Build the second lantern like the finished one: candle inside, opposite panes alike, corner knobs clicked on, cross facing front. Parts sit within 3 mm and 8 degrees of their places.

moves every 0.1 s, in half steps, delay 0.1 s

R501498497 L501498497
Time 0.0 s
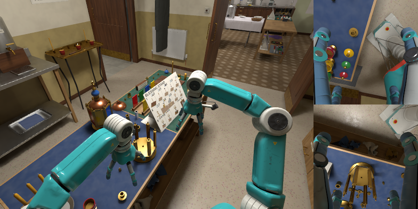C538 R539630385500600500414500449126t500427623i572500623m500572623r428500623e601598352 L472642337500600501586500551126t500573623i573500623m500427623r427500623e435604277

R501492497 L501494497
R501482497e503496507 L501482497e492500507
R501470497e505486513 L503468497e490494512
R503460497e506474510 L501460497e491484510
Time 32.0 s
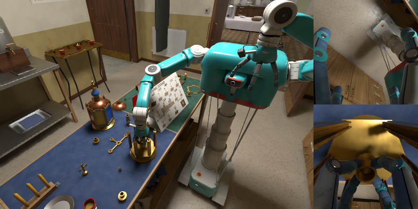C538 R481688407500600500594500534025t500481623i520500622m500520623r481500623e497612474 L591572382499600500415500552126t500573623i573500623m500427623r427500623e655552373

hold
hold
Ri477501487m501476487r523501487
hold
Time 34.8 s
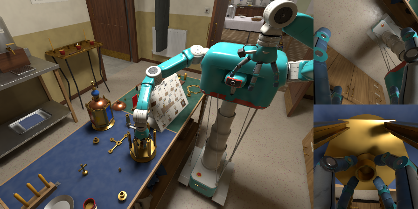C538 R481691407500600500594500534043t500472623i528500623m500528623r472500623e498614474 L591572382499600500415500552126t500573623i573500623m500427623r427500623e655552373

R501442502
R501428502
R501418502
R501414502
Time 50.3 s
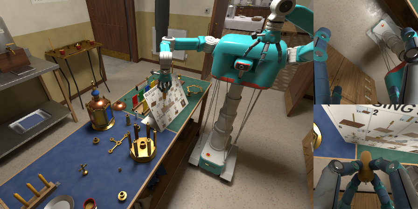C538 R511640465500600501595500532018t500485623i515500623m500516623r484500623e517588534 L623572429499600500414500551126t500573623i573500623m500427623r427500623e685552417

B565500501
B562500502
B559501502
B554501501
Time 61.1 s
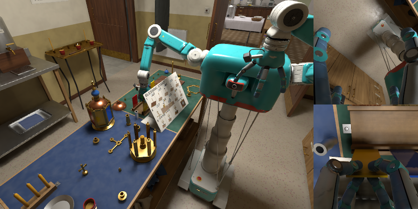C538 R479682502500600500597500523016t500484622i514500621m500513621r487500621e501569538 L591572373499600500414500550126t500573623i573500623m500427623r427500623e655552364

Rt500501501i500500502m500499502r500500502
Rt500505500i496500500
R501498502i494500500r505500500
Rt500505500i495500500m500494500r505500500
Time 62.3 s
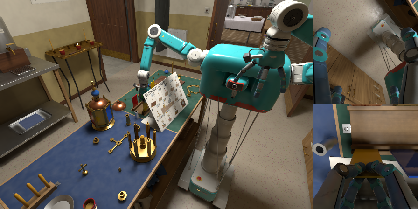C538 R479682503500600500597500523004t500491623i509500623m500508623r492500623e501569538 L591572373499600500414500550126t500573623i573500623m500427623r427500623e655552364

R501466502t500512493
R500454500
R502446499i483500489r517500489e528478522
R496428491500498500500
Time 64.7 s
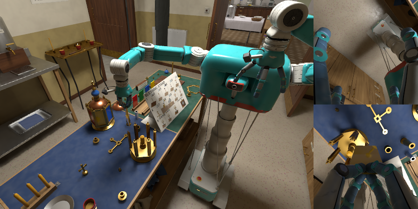C538 R463628411500600500531500595003t500492622i508500622m500508623r492500622e488582477 L591572372499600500414500550126t500573623i573500623m500427623r427500623e654553365

R522524429498478501500
R512536459498488501500
R504534488500496500500
R501520502
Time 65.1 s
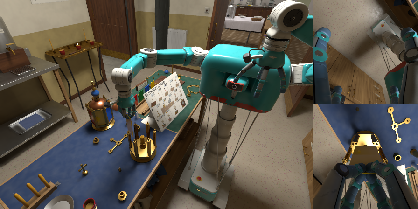C538 R467633398501600499519501598003t500492622i508500622m500508623r492500622e490585467 L591572372499600500414500550126t500573623i573500623m500427623r427500623e654553365

hold
hold
hold
hold
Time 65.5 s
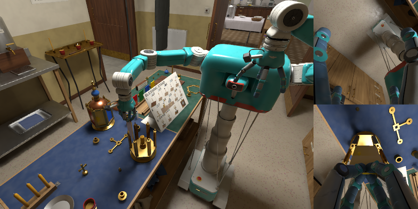C538 R467636398501600499518500598003t500492622i508500622m500508623r492500622e490586467 L591572372499600500414500550126t500573623i573500623m500427623r427500623e654553365

hold
R501496504
hold
hold
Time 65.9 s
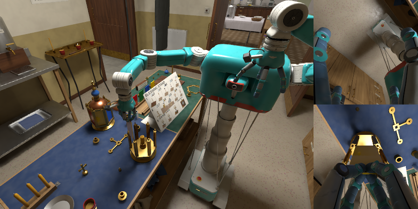C538 R467636398501600499518500598003t500492622i508500622m500508623r492500622e490586467 L591572372499600500414500550126t500573623i573500623m500427623r427500623e654553365

hold
R504502500
R506508500
R504508499
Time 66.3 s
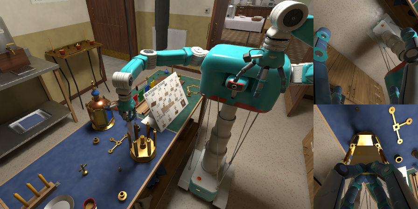C538 R467637398501600499518500598003t500492622i508500622m500508623r492500622e490587468 L591572372499600500414500550126t500573623i573500623m500427623r427500623e654553365

R502504499
R501504502
R501504502
R501504502
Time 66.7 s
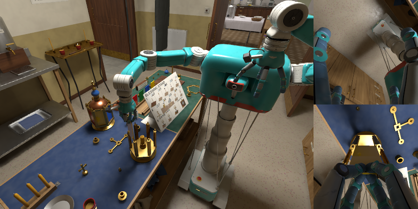C538 R467639398501600499518500598003t500492622i508500622m500508623r492500622e490587467 L591572372499600500414500550126t500573623i573500623m500427623r427500623e654553365

R503504501
hold
hold
hold
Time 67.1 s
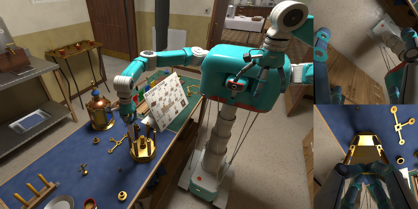C538 R467640398501600499518500598003t500492622i508500622m500508623r492500622e490588467 L590572372499600500414500550126t500573623i573500623m500427623r427500623e654553365

R501510502501498502500
R502528499
R502548499
R503562501
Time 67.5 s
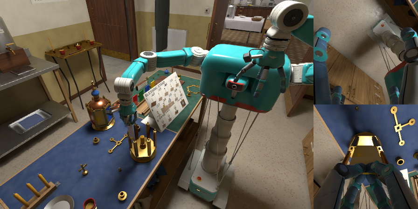C538 R468645398500600500518500598003t500492622i508500622m500508623r492500622e490591467 L591572372499600500414500550126t500573623i573500623m500427623r427500623e654553365

R503570501
R503572501
R501564502
R501554502
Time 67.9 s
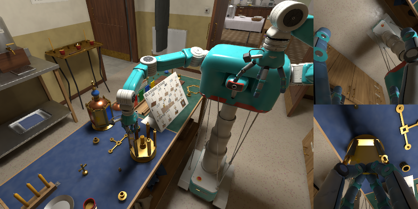C538 R468661398500600500518500598003t500492622i508500622m500508623r492500622e491598466 L590572372499600500414500550126t500573623i573500623m500427623r427500623e654553365

R501536502
R503520501500500500500t500512492m500481488
R503512501
R503512501
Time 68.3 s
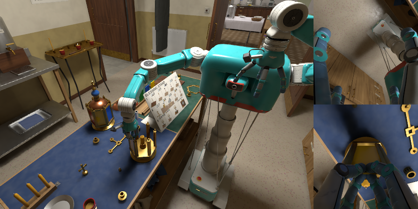C538 R468668397500600500518500598003t500492622i508500622m500508623r492500622e491602465 L590572372499600500414500550126t500573623i573500623m500427623r427500623e654553365

R503506501
hold
hold
Rt500509495i487500492m500486492r513500492
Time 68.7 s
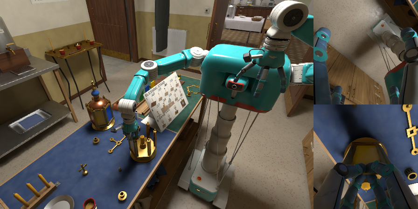C538 R468670397500600500518500598003t500492622i508500622m500508623r492500622e491602465 L591572372499600500414500550126t500573623i573500623m500427623r427500623e654553365

R503498501t500503499i495500498m500495498r505500498
Rt500499500i501500500m500501500r499500500
Rt500498500i502500500m500502500r498500500
Rt500497500i503500500m500503500r497500500
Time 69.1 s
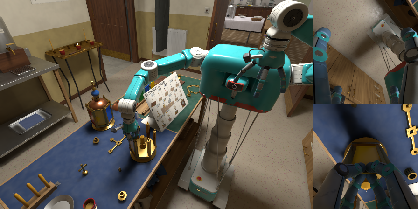C538 R468669397500600500518500598005t500491623i509500623m500509623r491500623e491602465 L591572372499600500414500550126t500573623i573500623m500427623r427500623e654553365

R501496502t500496500i504500500m500504500r496500500
R501484502t500492500i508500500m500510500r491500500
R501466502t500491500i509500500
R501444504t500495500i506500500m500506500
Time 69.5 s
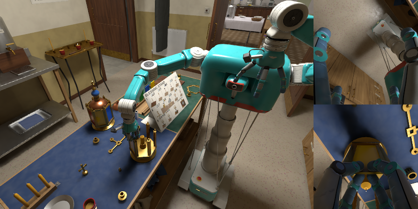C538 R468668397500600500518500598018t500484623i515500623m500515623r485500623e491601465 L590572372499600500414500550126t500573623i573500623m500427623r427500623e654553365

R501428513500504500500t500499500i502500500m500502500r498500500
R498434546500512500500
R495452581500522500500
R493474604500528500500
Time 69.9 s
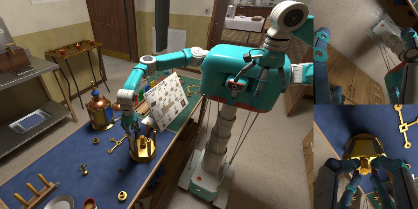C538 R468656401500600500522500598025t500481623i519500623m500519623r481500623e489595471 L591572372499600500414499550126t500573623i573500623m500427623r427500623e654553365

R493492610500530500500
R495504609500530500500
R495508609500530500500
R493510610500530500500
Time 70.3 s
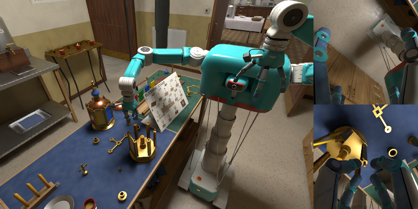C538 R465654427499600500545500589025t500481623i519500623m500519623r481500623e485589500 L591572372499600500414500550126t500573623i573500623m500427623r427500623e654553365

R494512612499530498500
R496512611501530497500
R495512609502530499500
R492512608500530500500
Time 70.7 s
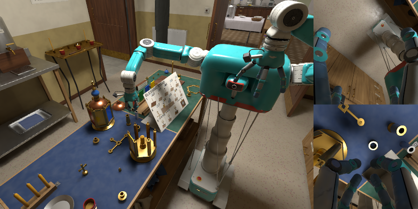C538 R464657448500600500562500579025t500481623i519500623m500519623r481500623e487584514 L591572373499600500414500550126t500573623i573500623m500427623r427500623e654553365

R492512608500530500500
R494514612500530500500
R494514612500530500500
R495512609500530500500
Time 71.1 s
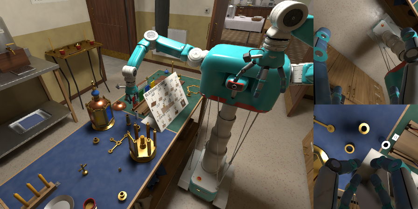C538 R461661475500600500580500560025t500481623i519500623m500519623r481500623e496573532 L591572372499600500414500550126t500573623i573500623m500427623r427500623e654553365

R494512607500530500500
R494516607500530500500
R492520608500530500500
R494524601500528500500
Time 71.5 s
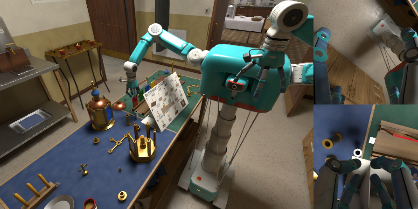C538 R459664498500600500592500540025t500481623i519500623m500519623r481500623e503566538 L591572372499600500414500550126t500573623i573500623m500427623r427500623e654553365

R494528590500524500500
R497530563500516500500
R498526535500508500500
R499516515500504500500
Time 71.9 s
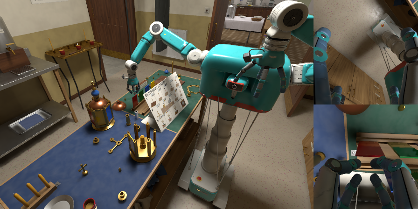C538 R458670514500600500597500526025t500481623i519500623m500519623r481500623e504565539 L591572373499600500414500550126t500573623i573500623m500427623r427500623e654553365

hold
hold
hold
hold
hold
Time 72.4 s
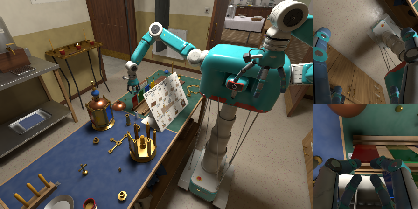C538 R458672516500600500597500524025t500481623i519500623m500519623r481500623e503566539 L591572372499600500414500550126t500573623i573500623m500427623r427500623e654553365

R501498497
hold
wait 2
R499516503
R499532503498502501500
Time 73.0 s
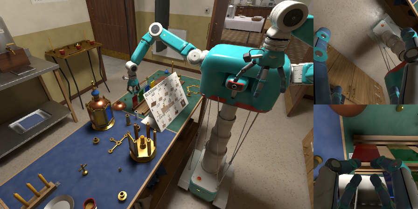C538 R458673515500600500597500524025t500481623i519500623m500519623r481500623e502567538 L591572372499600500414500550126t500573623i573500623m500427623r427500623e654553365

R499536503
R499530503
R501524502
R501518502
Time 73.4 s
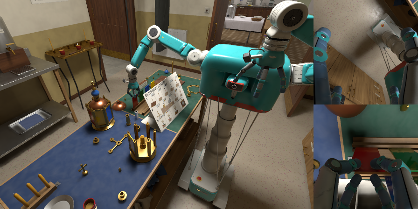C538 R457680516500600499597501524025t500481623i519500623m500519623r481500623e500571537 L590572372499600500414500550126t500573623i573500623m500427623r427500623e654553365

R500510500
hold
hold
hold
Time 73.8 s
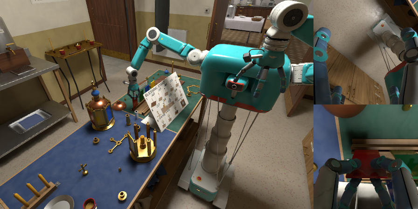C538 R457683516499600499597501523025t500481623i519500623m500519623r481500623e499573536 L591572372499600500414500550126t500573623i573500623m500427623r427500623e654553365

Rt500504501i496500501m500495500r504500501
R501496502
Rt500505500i496500500m500495500r504500500
Rt500506500i494500500m500494500r506500500
Rt500506500i494500500m500494500r506500500
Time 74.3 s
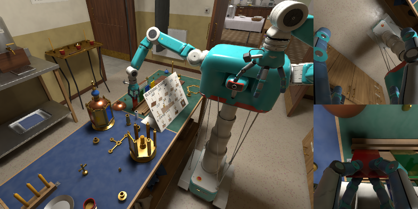C538 R457682516499600499597501524014t500487623i515500623m500514624r486500623e499572536 L591572372499600500414500550126t500573623i573500623m500427623r427500623e654553365

Rt500505500m500494500r506500500
Rt500506499i494500499m500494499r506500499
Rt500501499i494500499m500499499r502500499
Rt500505497i494500497m500493496r507500496
Rt500510494i487500492m500485491r514500491
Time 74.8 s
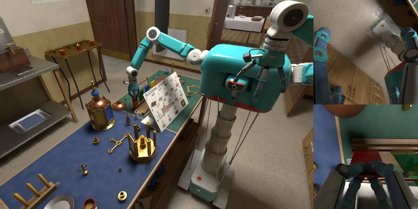C538 R457682516499600499597501523008t500490624i510500624m500511624r489500624e499572536 L591572372499600500414500550126t500573623i573500623m500427623r427500623e654553365

Rt500515492i481500487m500479487r521500487
Rt500514492m500479487
R501488502
R501472502
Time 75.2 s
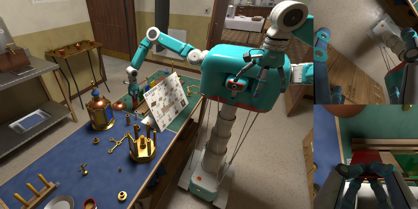C538 R457683516499600499597501523004t500492623i508500623m500509623r491500623e499572536 L591572372499600500414500550126t500573623i573500623m500427623r427500623e654553365

R502458499m500481488
R502450499
R502436493e524472517
R501420480e529470521
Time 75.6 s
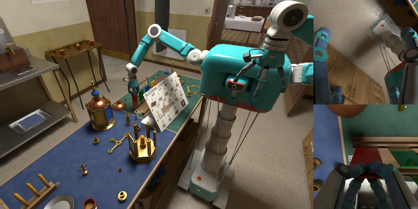C538 R458673515499600499597501524004t500492623i508500623m500509623r491500623e504566539 L591572372499600500414500550126t500573623i573500623m500427623r427500623e654552365

R504414460
R506418438500498500500
R506426421
R506440410501498497500
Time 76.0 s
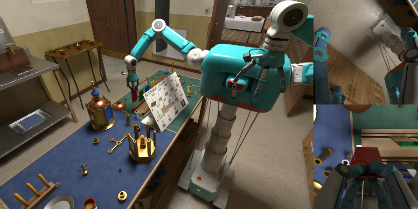C538 R458656505499600499597501524004t500492623i508500623m500509623r491500623e507562541 L591572373499600500414500550126t500573623i573500623m500427623r427500623e654552364

R507450401499496498500
R506458399500496500500
R507462396
R507464396500498500500
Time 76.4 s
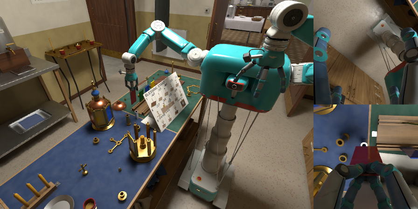C538 R460646483500600500596500527003t500492623i508500623m500508623r492500623e501567536 L591572372499600500414500550126t500573623i573500623m500427623r427500623e655552364

R507464396500496500500
R507464396
R507466396500498500500
R507466396498496501500e462532424
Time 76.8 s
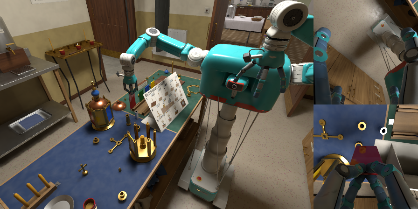C538 R462639460500600500596500529003t500492623i508500623m500508623r492500623e491576524 L591572372499600500414500550126t500573623i573500623m500427623r427500623e655552364

R507464396e468526416
R507464396500498500500
R509470396500496500500
R508474394
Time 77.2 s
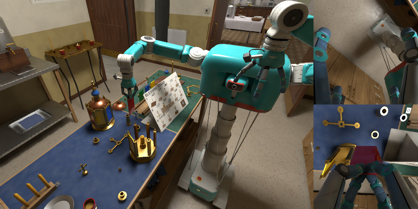C538 R464632437500600500595500531003t500492623i508500623m500508623r492500623e486582504 L591572372499600500413500550126t500573623i573500623m500427623r427500623e655552365

R509488400500498500500
R509506407500498500500
R505524434
R504534471498498501500
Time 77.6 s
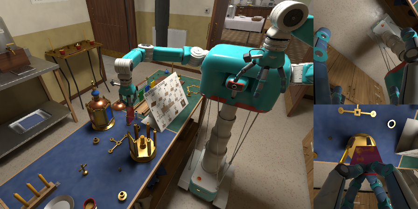C538 R466631418501600500595499533003t500492623i508500623m500508623r492500623e485585487 L591572372499600500414500550126t500573623i573500623m500427623r427500623e655552365

R501528497
R501512504
hold
hold
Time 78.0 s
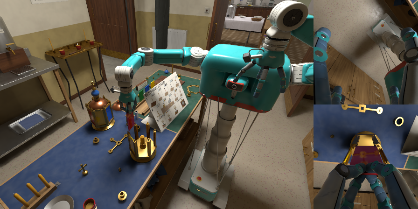C538 R466636414500600499594500533003t500492623i508500623m500508623r492500623e486588484 L590572373499600500414500550126t500573623i573500623m500427623r427500623e654552365

hold
hold
hold
R501496504
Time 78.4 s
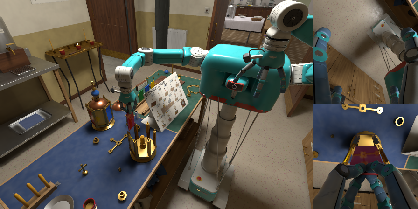C538 R466636414500600499594500533003t500492623i508500623m500508623r492500623e486588484 L590572372499600500414500550126t500573623i573500623m500427623r427500623e654552365

R501496504
R501496504
hold
hold
R500502500
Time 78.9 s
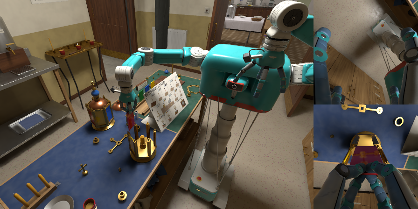C538 R466636414500600499594500533003t500492623i508500623m500508623r492500623e486588485 L590572372499600500414500550126t500573623i573500623m500427623r427500623e654552365

R499506498t500514491m499482488r518500489
R500506500
R501504502
R503504501
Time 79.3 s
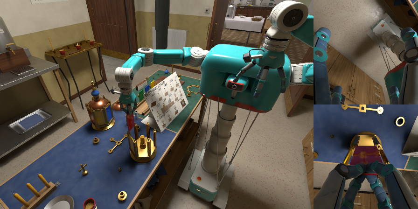C538 R466638414500600499594500533003t500492623i508500623m500508623r492500623e486589484 L590572372499600500414500550126t500573623i573500623m500427623r427500623e654552365

R503504501
R501504502
R501504502
hold
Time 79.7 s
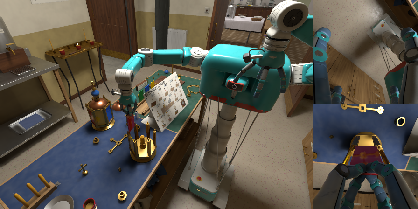C538 R466640414500600499594500533003t500492623i508500623m500508623r492500623e486590484 L590572372499600500414500550126t500573623i573500623m500427623r427500623e654552365

hold
hold
R500510500502500499500
R500528500
R500550500
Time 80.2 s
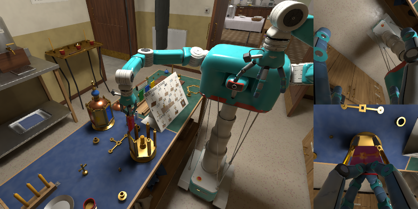C538 R466641414501600500594500533003t500492623i508500623m500508623r492500623e486590484 L591572372499600500414500550126t500573623i573500623m500427623r427500623e654552365

R502562499
R503570501
R501572502
R501566502
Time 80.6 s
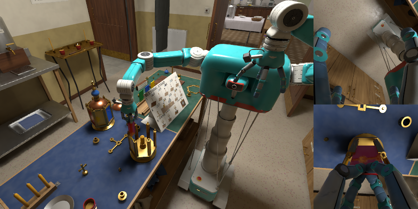C538 R466657414501600500594499533003t500492623i508500623m500508623r492500623e486598483 L590572372499600500414500550126t500573623i573500623m500427623r427500623e654552365

R500552500
R501534502
R503522501
R503514501
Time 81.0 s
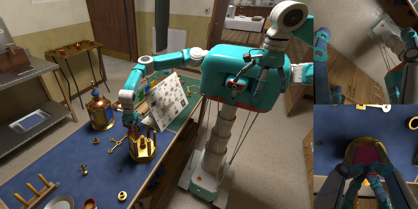C538 R466667413501600500594499533003t500492623i508500623m500508623r492500623e486602482 L590572372499600500414500550126t500573623i573500623m500427623r427500623e654552365

R503512501
hold
hold
hold
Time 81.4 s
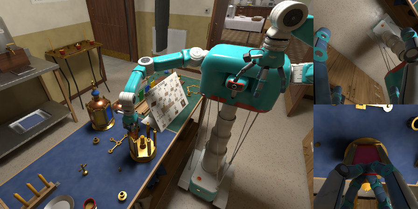C538 R466670413501600500594499533004t500491623i509500623m500509623r491500623e486603482 L591572372499600500414500550126t500573623i573500623m500427623r427500623e654552365

Rt500510494i486499492m499486492r514499492
Rt500504498i495500498m500495498r505500498
Rt500499500i501500500m500501500r499500500
Rt500498500i502500500m500502500r498500500
Rt500497500i503500500m500503500r497500500
R500496500t500496500i504500500m500504500r496500500
R501484502t500492500i509500500m500509500r491500500
R501466502t500492500i509500500
